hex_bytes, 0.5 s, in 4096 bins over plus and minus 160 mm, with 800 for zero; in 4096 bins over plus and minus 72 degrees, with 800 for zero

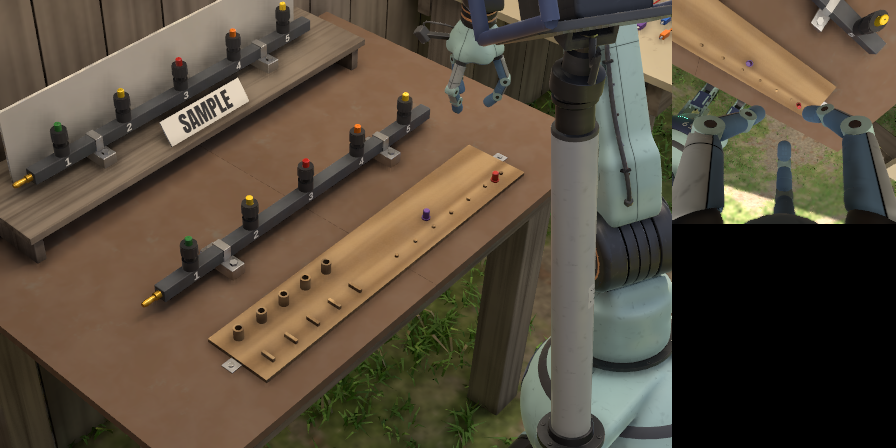R 247 1091 1607, -1 100 0, 63 0 78, 50, tips 0 -33 147, 28 16 146, -28 17 147. Base. Camera 2109, 1 65 76, 100 -2 0

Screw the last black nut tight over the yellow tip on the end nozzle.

done
